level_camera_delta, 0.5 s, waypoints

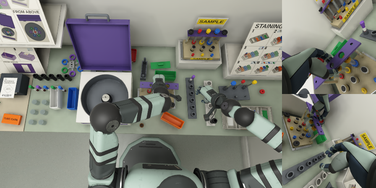R 288 859 204, -1 100 1, -40 -1 91, 32, tips 13 17 104, 20 61 105, 5 61 105, -8 34 55. L 92 883 270, -1 100 -1, -3 -1 -100, 27, tips 12 -19 104, 20 -58 105, 6 -58 105, -8 -36 46. Base. Camera 1036, 0 97 25, 100 0 0

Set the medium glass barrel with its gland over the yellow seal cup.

R500500500t500499500i500500500m500500500r500500500 L498499500500500500486t502483496i499508498m500509497r500500500
